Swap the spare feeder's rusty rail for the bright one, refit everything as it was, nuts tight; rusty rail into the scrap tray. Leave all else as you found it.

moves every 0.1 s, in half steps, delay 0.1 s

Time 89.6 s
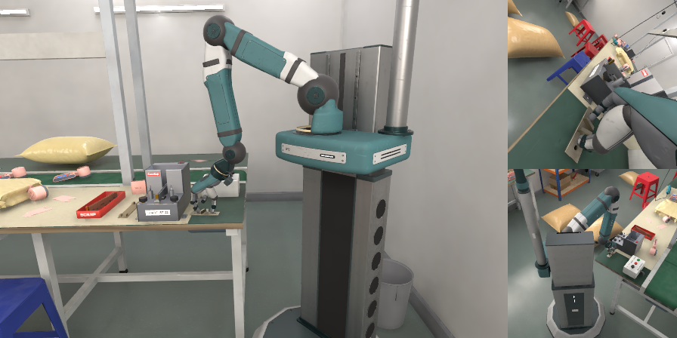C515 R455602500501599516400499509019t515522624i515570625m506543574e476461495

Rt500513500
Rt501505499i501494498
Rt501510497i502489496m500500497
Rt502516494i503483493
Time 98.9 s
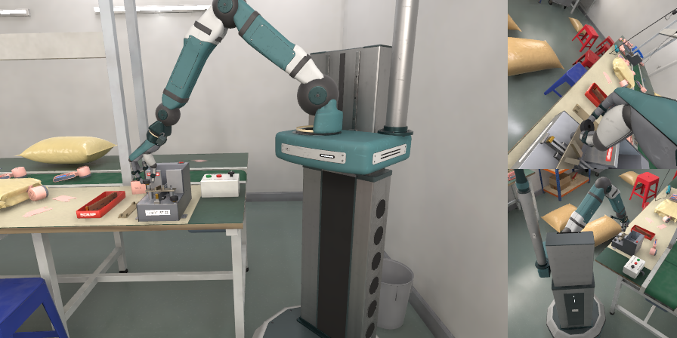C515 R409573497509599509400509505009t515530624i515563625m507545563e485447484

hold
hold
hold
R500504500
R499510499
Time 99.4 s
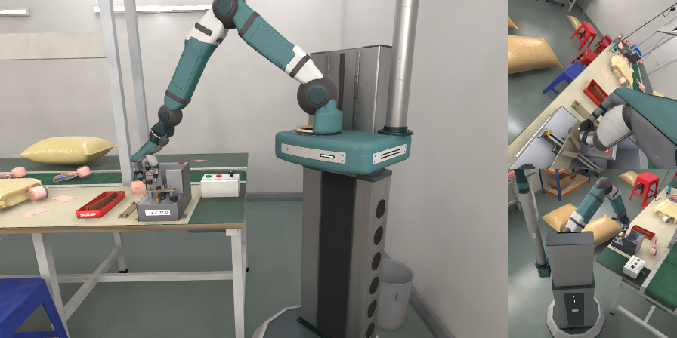C515 R410574499509599510401508506009t515530624i515563625m507545562e485448486

R499512499
R500512500
R500510500
R500510500
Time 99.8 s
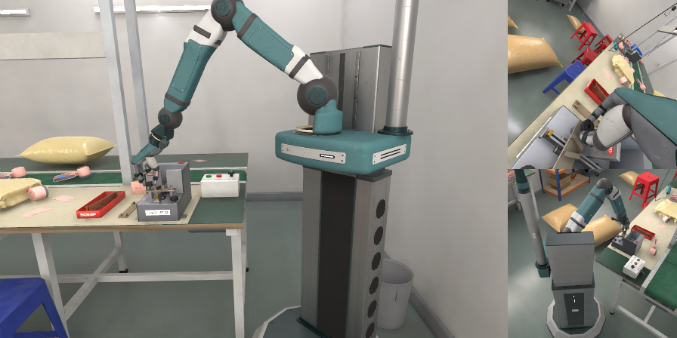C515 R410576499509599510401508506009t515530624i515563625m507545562e483449486

hold
hold
hold
Rt502514496i502486496
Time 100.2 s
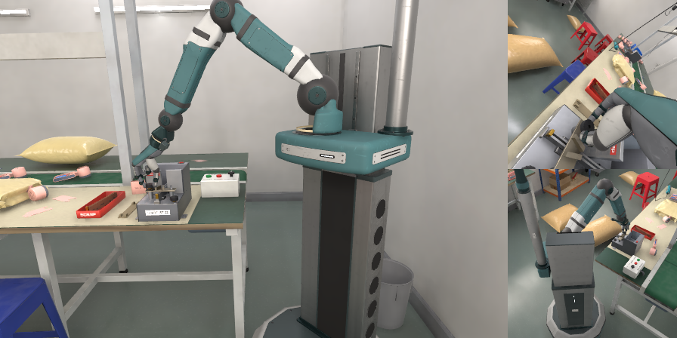C515 R410577499509599510401508506010t515529624i515564626m507545562e483450486

Rt501505499i501495499
Rt500499500i500501500
Rt500497500i500503500
Rt500496500i500504500
Rt500496500
Rt500496500
Rt500495501
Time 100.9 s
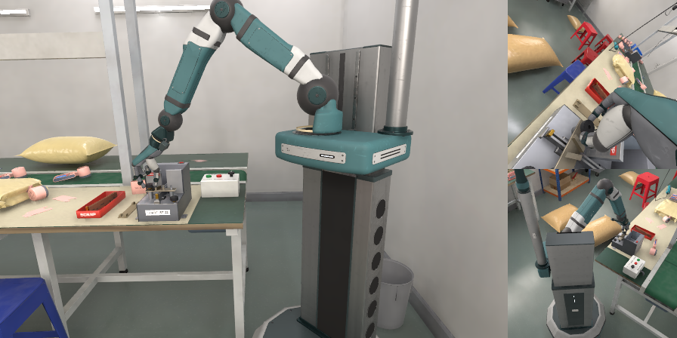C515 R410578499509599510401508506013t515528623i515568626m507545562e483450486

R504500501500500497500
R517498503499502493500t501494501
R528494509497504486500t500493501
R527496521497506489500t500490502
R510500533499506496500t500497501i501494499
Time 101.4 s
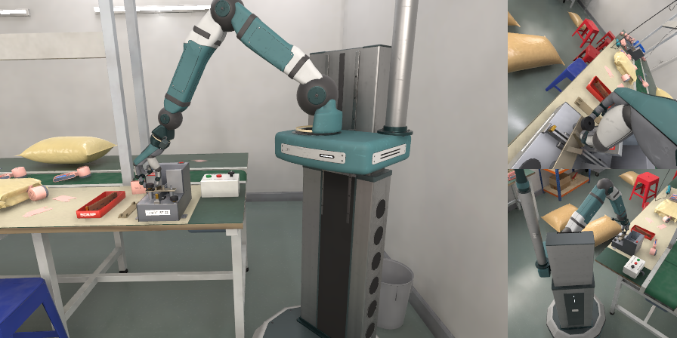C515 R412577500514599508401513507018t515527624i515574626m507545562e484449486

R469504522t500501500i501490499
R435504502500496500500t500503499
R452504477501492499500i500499500m500499505
R488500462500492500500t500501500i500502500m500498507
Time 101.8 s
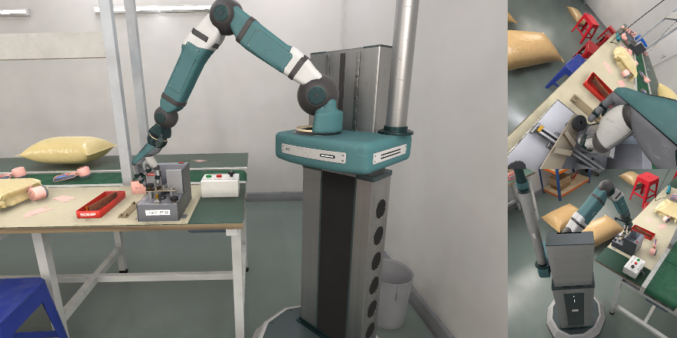C515 R407577504516598507402516509017t515524624i515567625m507545562e481452488

R502496453500492500500t506505500m500499507
R506496455499492499500t512507500m500499503
R534494472500498497500t514513500m500500502
R564494499499504496500t508512499
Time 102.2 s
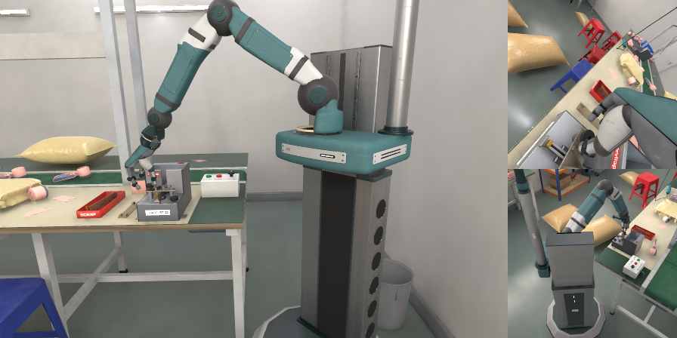C515 R406577496517598509401517502023t512518625i515569625m507543570e480452484

R548494526499508496500t501502500m499500502
R514498540499510499500t497498500m499500502
R500502551500510500500m500500502
R497504559501510501500i497496499
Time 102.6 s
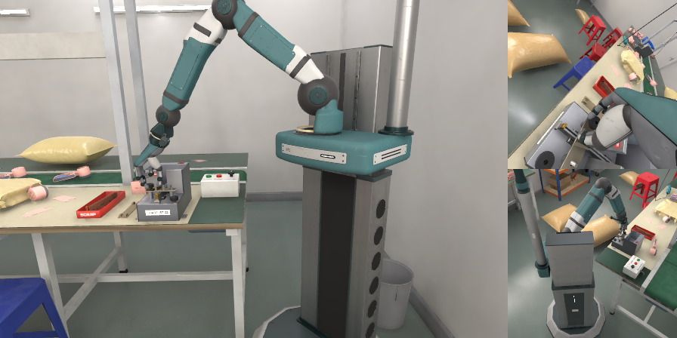C515 R414576496519598507402519506016t518527624i518572626m506543571e484448485

R471508542500504503500i498489498
R439506507501498504500i499490498
R452506477501494504500i499498500m500500501
R488502462501492501500i500501501
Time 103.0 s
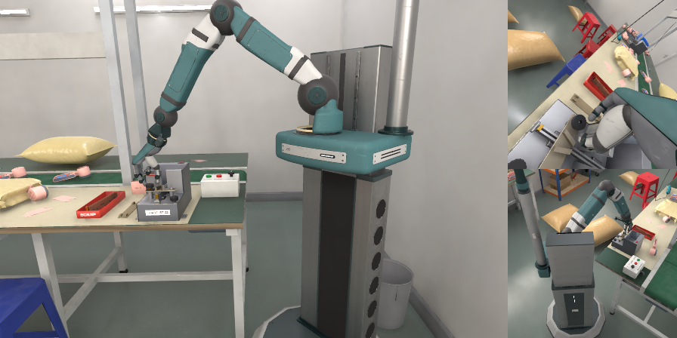C515 R407577504517598507402516509015t515525624i515567625m507543573e481452488

R502498456500492500500i500502501
R505498453499492499500t511508500
R534496472500498497500t513512500
R565496500499502496500t508512499
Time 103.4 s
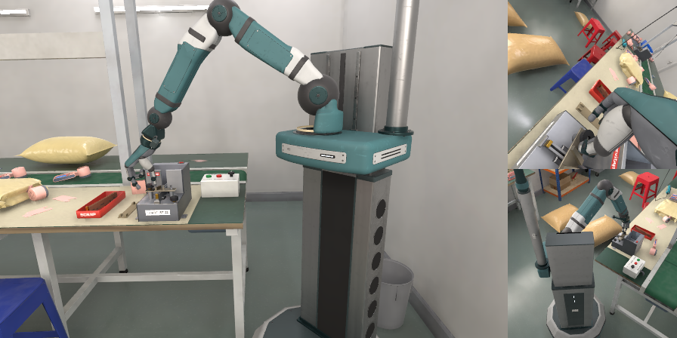C515 R406577496517598509401517502023t512518625i515569626m507543573e481452484

R549494527499508496500t501502500
R514498540499510499500t497498500m500500501
R500502551500510500500i499496499
R497504559501510501500i497494498
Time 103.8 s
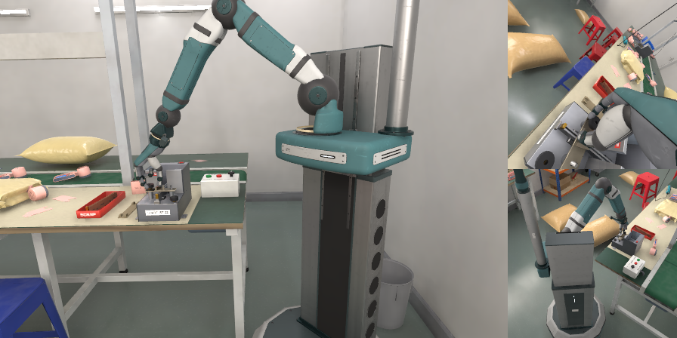C515 R414576496519598507402518505016t517527624i518573626m507543574e484448485

R473508541500504503500i498488498
R439506507501498504500i499491498
R452506477501494504500i500499500
R488502462501492501500
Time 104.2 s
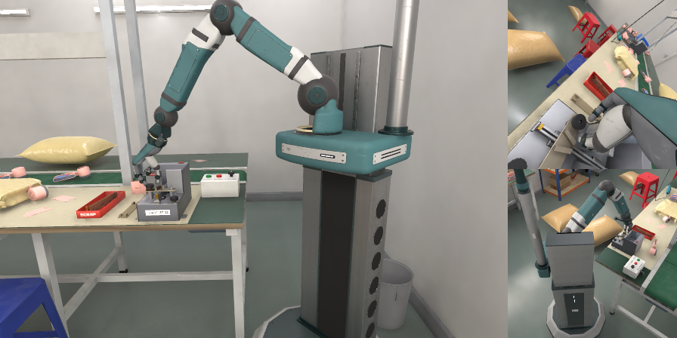C515 R407577504517598507402516509015t515525624i515567625m507543574e481452488

R503498455500492500500i500502501
R505498453499492499500t511507500
R533496473499498496500t513511500
R564496499499504496500t508511499
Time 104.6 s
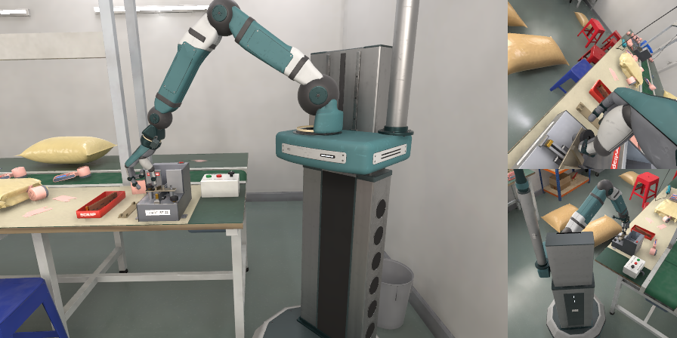C515 R406577496517598509401516502022t512518625i515569625m507543574e481452484

R549494524500508497500t500502500
R514498540500508497500t497499500
R498502552500510500500
R497504559501510501500t498498500i498494499
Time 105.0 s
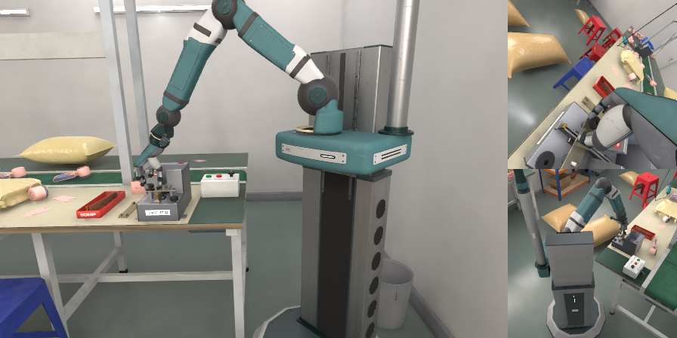C515 R414577497519598508402519505016t517527624i518574626m507543574e484449485

R471508539500504503500i498488498
R438506505501498504500
R452506477500494503500i500499500
R488502462501492501500
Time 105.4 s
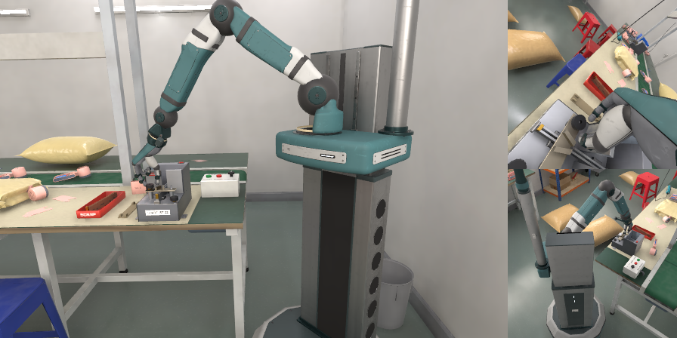C515 R407578504517598507402516509015t515525624i515567625m507543574e481453488

R503496455500490500500t506505500i500502501
R500496452500492500500t512507500i500501500
R496498467500496500500t514511500
Rt509512499
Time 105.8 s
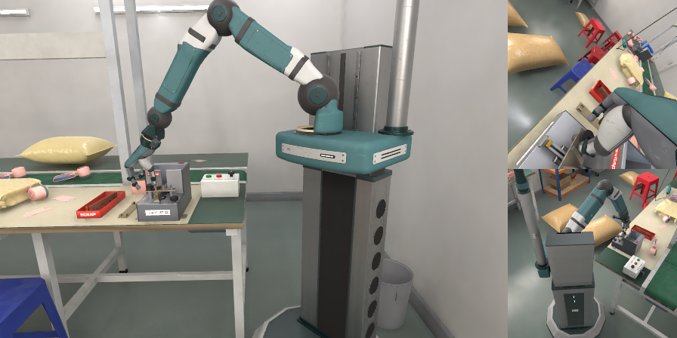C515 R406577496516598509401516502023t511518625i515569626m507543574e480452484

R501500501t501503500
R501500501t497499500
R506500500t496497500
R538498504500502497500
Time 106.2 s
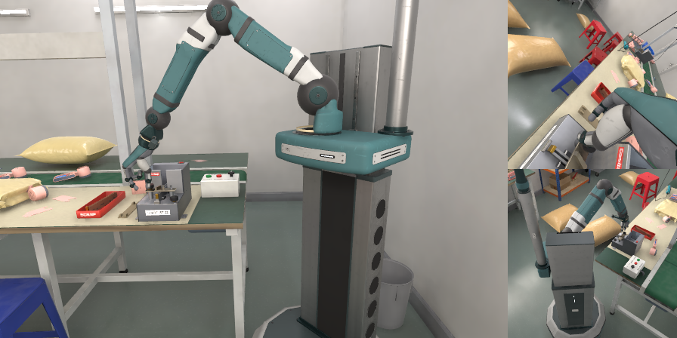C515 R405577494517598509401516501013t518527624i515569625m507543574e480452484

R566494510499506496500
R548494523499508496500
R512498538500508497500
R498502552500510500500
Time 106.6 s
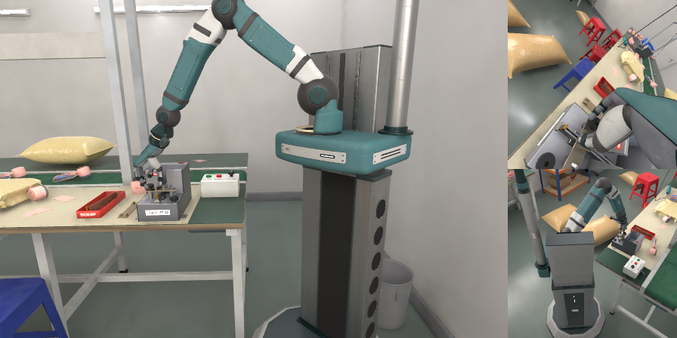C515 R415576496519598508402518504018t515525624i517573626m507543574e484448484

R497504559501510501500i497494499
R471508539500504503500i498488498
R438506505501498504500i499491499
R452506477501494504500i500499500
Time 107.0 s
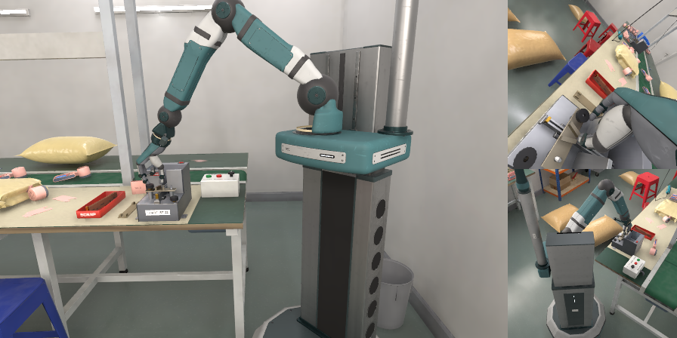C515 R411577504518598507402517509016t515525624i515569625m507543574e483451488

R488502462501492501500
R502498456500490500500
R506498455499492499500t511507500i500501500
R534498472499498496500t513511500
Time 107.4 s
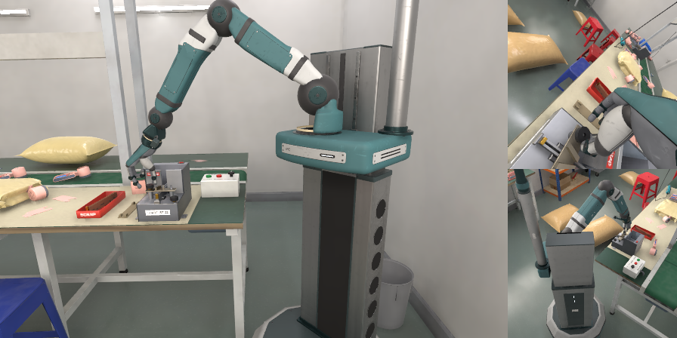C515 R406577498517598509401516504024t506517624i515568625m507543574e480453485

R565498498499504496500t509511499
R549494524499508499500t501502500
R514498540499510499500t498498500
R498502552500510500500t497497500
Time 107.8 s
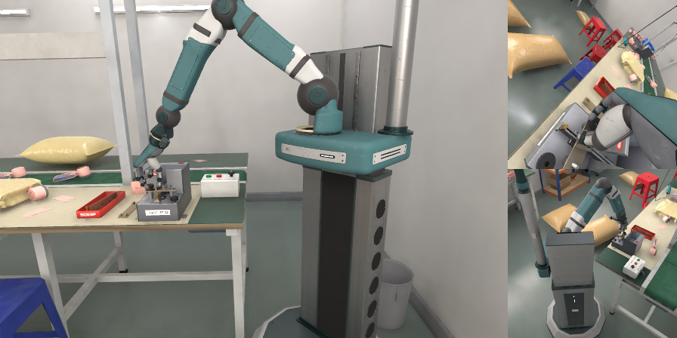C515 R415577496518598508402518504015t519528624i517572626m507543574e484448484

R495504561501510501500i498495499
R471508542501504501500i498489499
R439506507501498504500t499500500i499490499
R452506477501494504500i499498500
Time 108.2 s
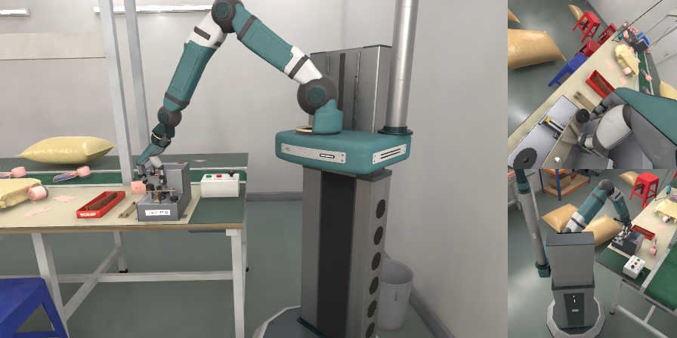C515 R411577504518598507402517509016t516525624i516569625m507543574e483451488

R488502462501492501500i500501500
R502498456500490500500
R505498453499492499500t511507500
R534496472499498496500t513511500i500501500
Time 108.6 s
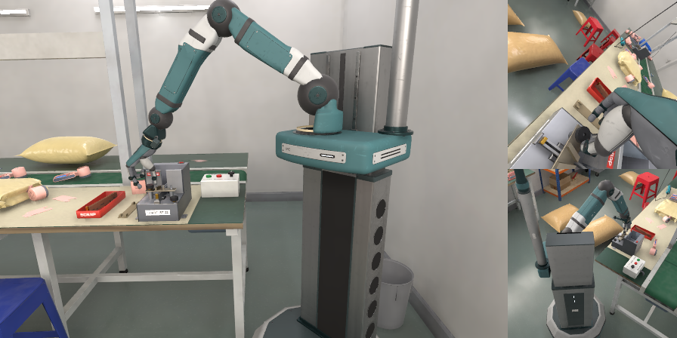C515 R406578498517598509401516504024t506517624i515568625m507543574e480453486

R565496498499504496500t509511499
R548494526499508499500t501502500
R514498540499510499500t498499500
R498502552501510499500t496497501
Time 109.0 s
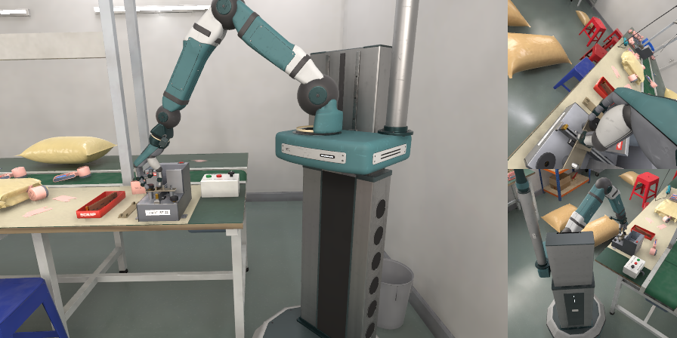C515 R415577496518598508402518504014t519528624i517571626m507543574e484448484

R502504562501510501500i496497499
R510506550500508503500i496490499
R506504520501504504500i499490499
R499502501i500498500
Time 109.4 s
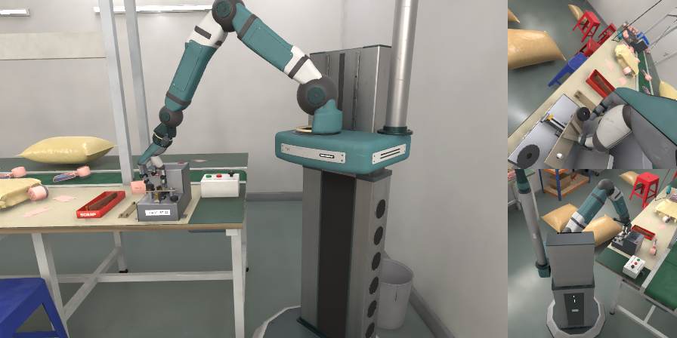C515 R414577505518598506402517510017t515525625i515570625m507543574e484449488

Rt500500499
Ri500502500
Ri500501500
R493500499500498500500
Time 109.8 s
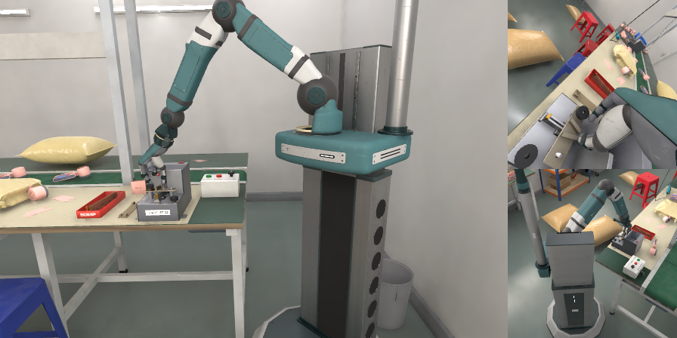C515 R414577505517598507402516511016t515525624i515568625m507543574e484449489

R462502498500496500500
R435504491500494500500
R453504476500492500500
R489500460500492500500
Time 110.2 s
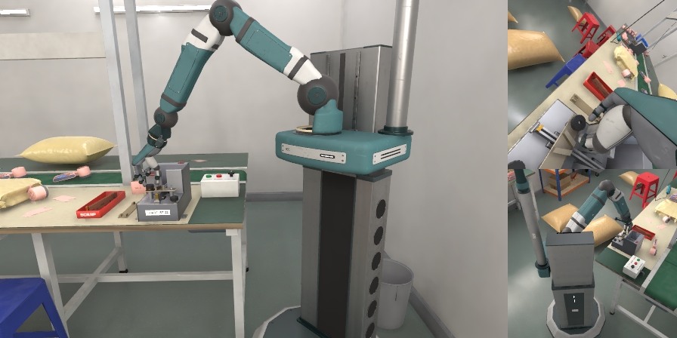C515 R407578504517598508402516508016t515525624i515569625m507543574e481453488

R503496452500492500500t505505500
R507498453499494499500t511506501
R536500473500498497500t513509500
R566500499499504496500t510507500
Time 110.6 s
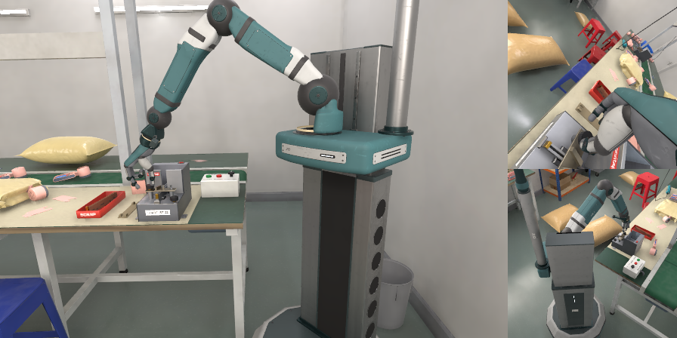C515 R406577496517598509401517502019t510522624i515569625m507543574e480452484

R551494523499508496500t502502500
R515496538499508499500t498499500
R500502551500510500500t496497500i499494499
R498504558501510501500t497498500i498491499
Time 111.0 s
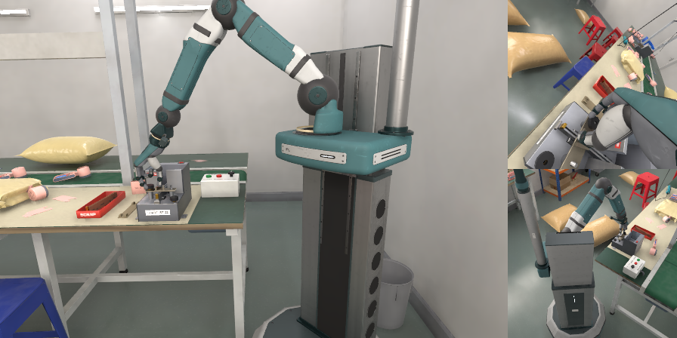C515 R414577497519598508402518505017t518527624i518576626m507543574e484449485

R471508537500504503500i499487498
R439506504501498504500i500491499
R452506477501494504500i500499500
R488502462501492501500i500502501
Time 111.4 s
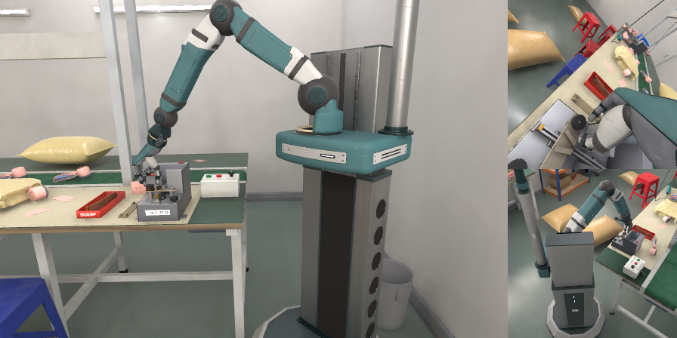C515 R407578504517598507402516509015t515525624i515566625m507543574e481453488

R503498455500492500500t505505500
R505498453499492499500t511506500i500502500
R523498475499498496500t513510500
R545498503499504496500t509510499
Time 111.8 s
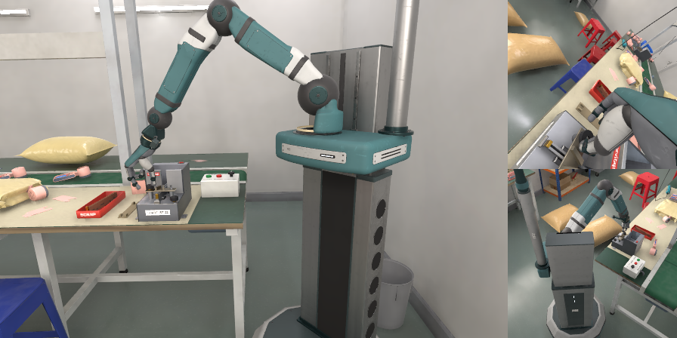C515 R406577496517598509401517502021t511519625i515568626m507543574e480452484

R539494526500506497500t501502500
R517496534499508499500t498499500
R503502540500508500500t497497500
R498504541501508501500i499493499
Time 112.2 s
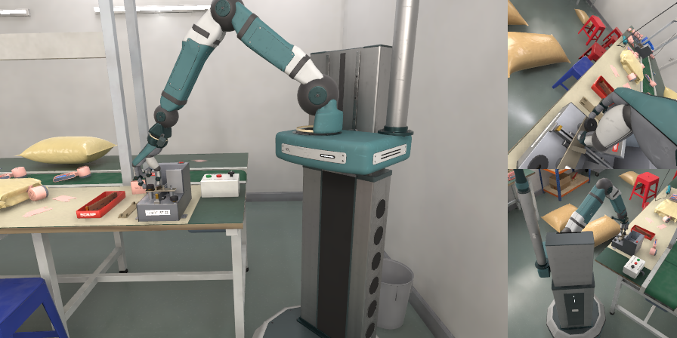C515 R412577498519598507402519506017t518527624i516574626m507543574e483449486

R483506525501504504500i499492499
R467506501501498504500t499500500
R472504480501494504500i500499500
R487504467501492501500i500502500
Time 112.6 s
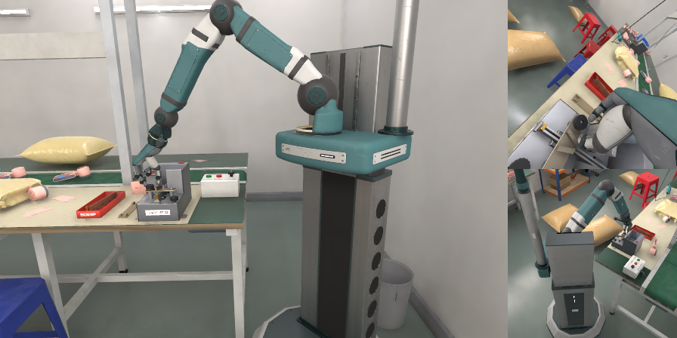C515 R409578503517598507402516508016t515523624i515567625m507543574e482452488

R497498463500492500500
R504498465499494499500t505505500
R519496479499498496500t505506500
R534496495497502494500t505504500
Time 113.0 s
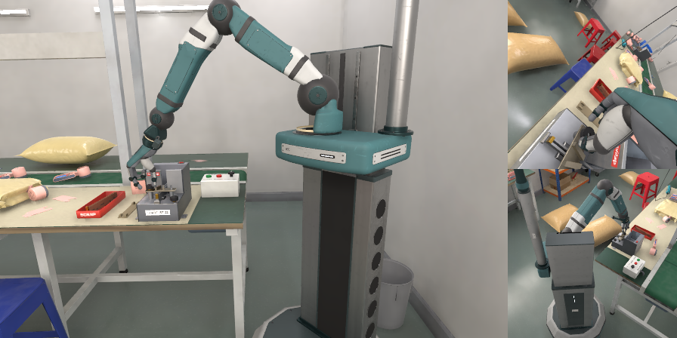C515 R408578496517598509401516503018t512523624i515569625m507543574e481452485

R527496502t501500500
R510498501
Rt499499500
Rt499499500i500498500
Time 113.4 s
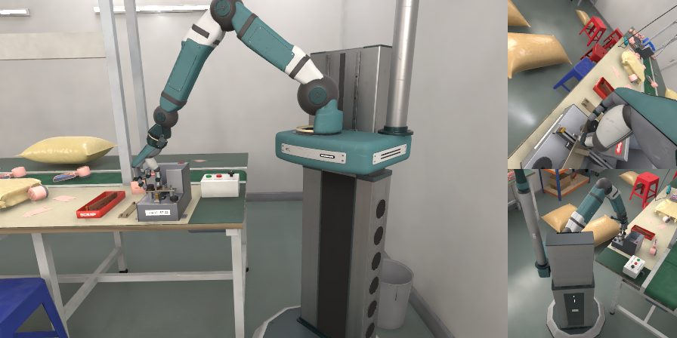C515 R412577496519598508402519504016t516526624i515570625m507543574e483449484

R501500501500500500500
hold
Ri501497500
R501500501
Ri500497500
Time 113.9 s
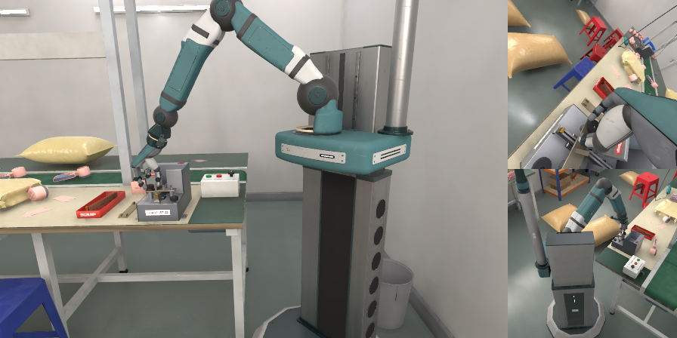C515 R412577496519598508402519504016t515525624i516570626m507543574e483449484

R501500501
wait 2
R504500518500504500500i500497499
R504500535500506500500
R503502542500508500500i499495499
R501506541500508500500i499491499
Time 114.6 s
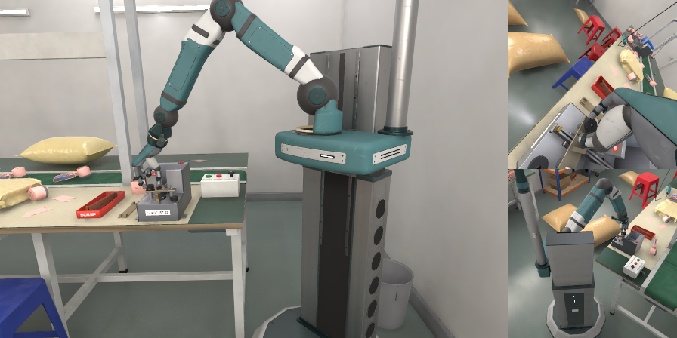C515 R412577498519598508402518506018t515525624i516574626m507543574e483449486

R484506524501504504500i500490499
R467506501503498506500i500495499
R472504483501494504500i500501500
R486504469501492501500i500504500
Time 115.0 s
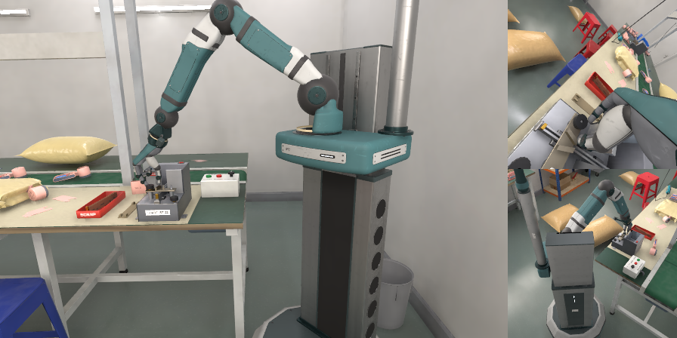C515 R409577503517598508402516508016t515523625i515565625m507543574e482452488

R497498463500492500500
R506498463499494499500t505504500
R519496479499498496500t506505499
R533496499499502496500t505505499
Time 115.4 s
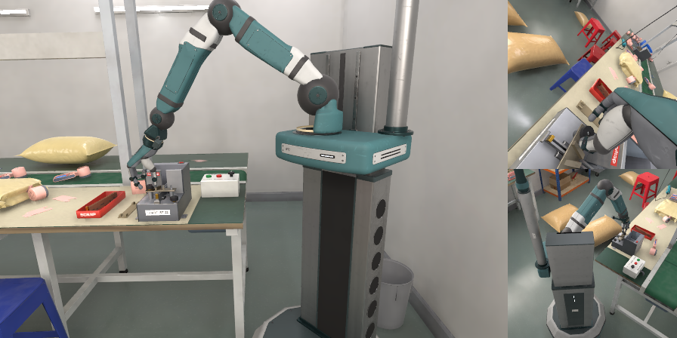C515 R408578497517598509401516503018t512522625i515568625m507543574e481452485

R527496519499506499500t502502500
R514498531499508499500t499499500
R504502541499508499500
R500504542500508500500t499499500i499493499
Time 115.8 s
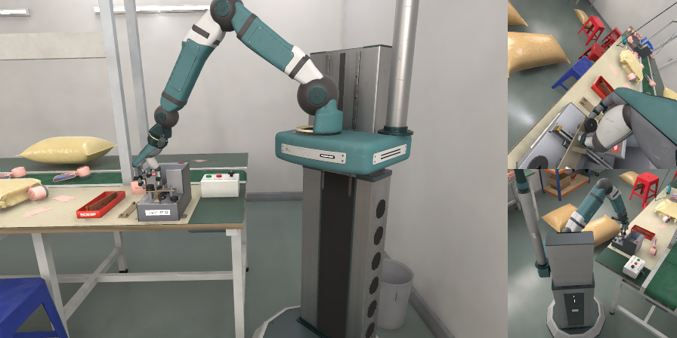C515 R412577498519598508402518506018t516526624i516575626m507543574e483449486

R483504525501504504500i500491499
R467506501503498506500i500496500
R472506480501494504500i500500501
R487504467501492501500t500501500i500501500
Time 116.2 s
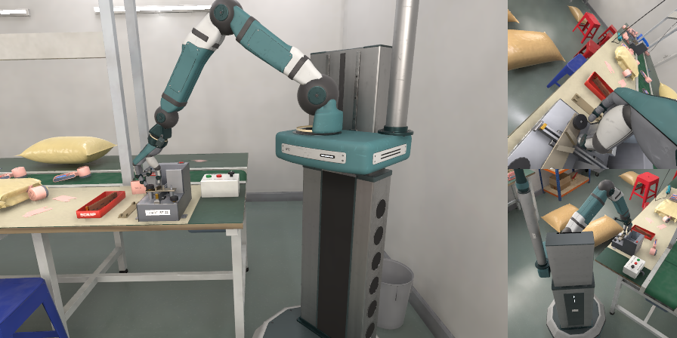C515 R409578503517598508402516508016t515524624i515567625m507543574e482452488

R497498463500492500500i500501500
R503498463499494499500t506503501
R509496477t508505500
R518498496500500500500t507505500
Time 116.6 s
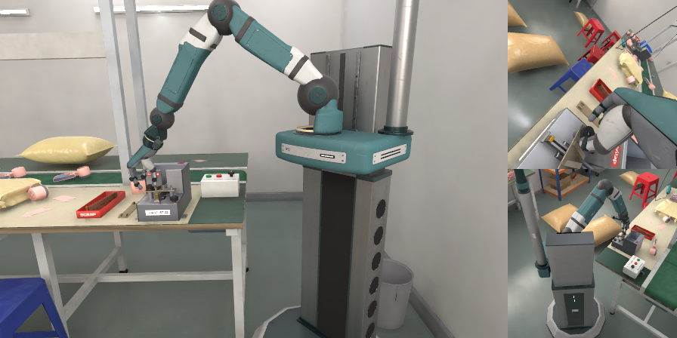C515 R408578497516598509401516503018t511522624i515568625m507543574e481452485

R525498506500502503500t504502500
R530498510499504501500
R520500523500506500500t500498500
R507502535500508500500t498498500
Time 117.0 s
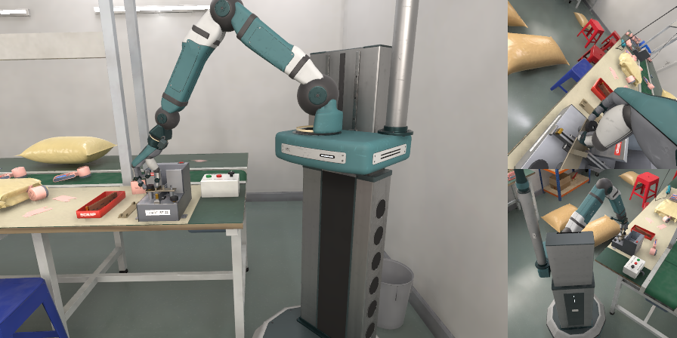C515 R412577497515598508401515504015t518527624i515571626m507543574e483449485

R493502532i499495499
R484502524t498499500i499492499
R487500515i499492499
R494500506i500498500
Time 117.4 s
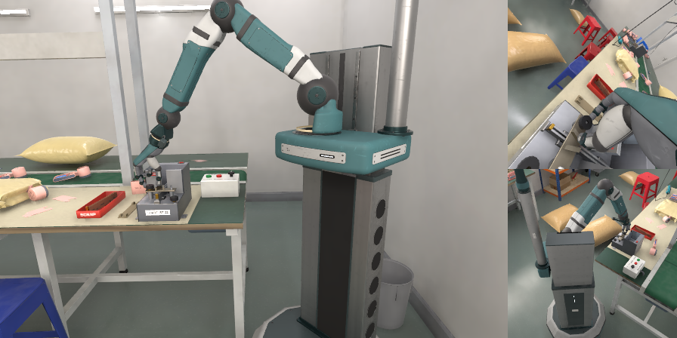C515 R411577501516598508401515507017t516524625i515570625m507543574e483450487

R499500501
R500500500i500502500
hold
hold
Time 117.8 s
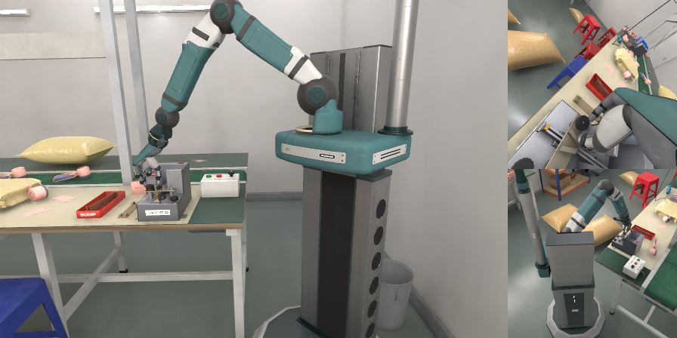C515 R410577502516598508401515508016t515525624i515568625m507543574e483451487

R500500497
hold
R499500499
hold
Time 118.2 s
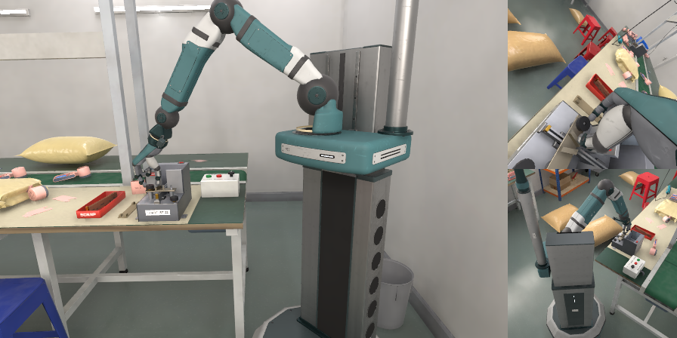C515 R410577502516598508401515508016t515525624i515569625m507543574e483451487

hold
hold
R513486493501500504500t500497500i500502500
R533472485503498509500
R558478473504496516500t500498500i500502500
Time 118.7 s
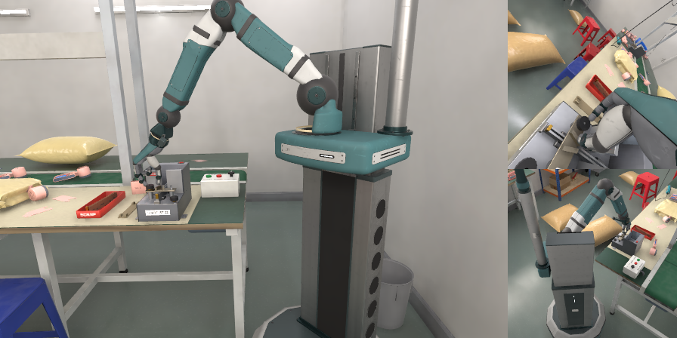C515 R412575501514599508401513507018t515523624i515570625m507543574e484449487

R578494462506496523500
R582504461504496524500
R574506464504496521500
R550516476503496514500
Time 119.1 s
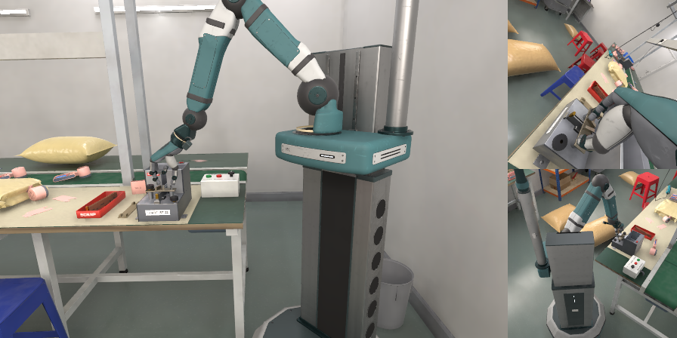C515 R427574493497599512400497504020t515522624i515571625m507543574e491442483

R527526487501498507500
R509520494
R501506499
R501500499
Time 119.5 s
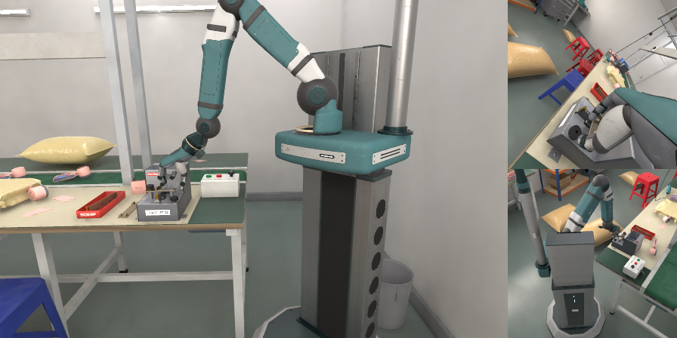C515 R432578491492599513400491503020t515522624i515571625m507543574e489443483

hold
R500504500
R500522500
R503538500
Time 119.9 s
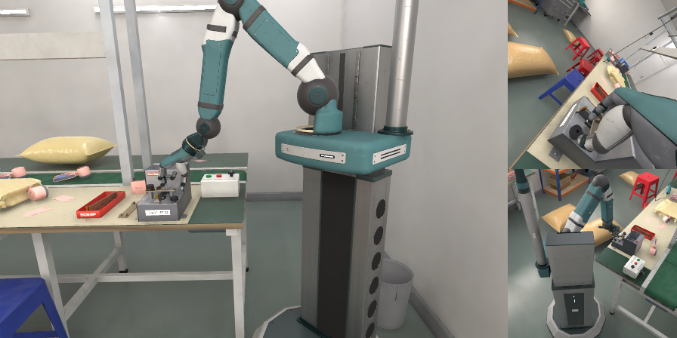C515 R432578491492599513400491503020t515522624i515571625m507543574e489443483

R501542499
R500534500
R500518500
R500506500
